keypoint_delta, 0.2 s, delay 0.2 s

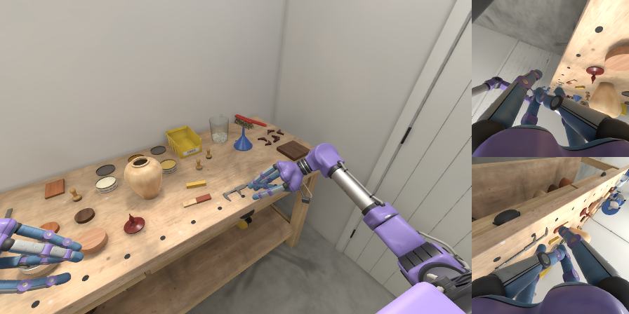R 95 582 590, -80 59 -5, -58 -77 25, 0, tips 0 28 160, 32 5 190, -1 37 191, -32 3 190. L -409 481 254, 65 72 25, -74 67 3, 0, tips 0 -28 160, 32 -5 189, -1 -37 190, -32 -4 190. Camera 667, 0 58 82, 100 0 0

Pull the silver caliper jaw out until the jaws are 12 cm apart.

R425512546514510477511512477t500501499i500500500m500498499r500500500 L500500500499500500499500500t500499499i500500500m500503499r500500500
